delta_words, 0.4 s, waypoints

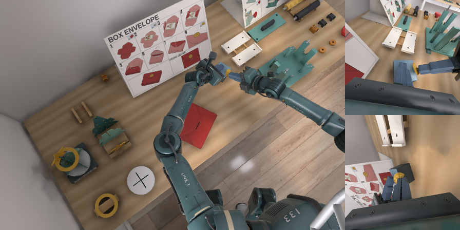R 257 994 488, -61 58 54, 40 81 -42, 1. L 208 986 524, 60 58 55, 67 1 -75, 0. Base. Camera 1871, 0 96 30, 100 0 0

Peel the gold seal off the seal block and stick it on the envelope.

R left 1 down 3 away 3 tipaway 0 L left 1 down 11 near 2 tipnear 1 tipleft 1 open 1 B500500500
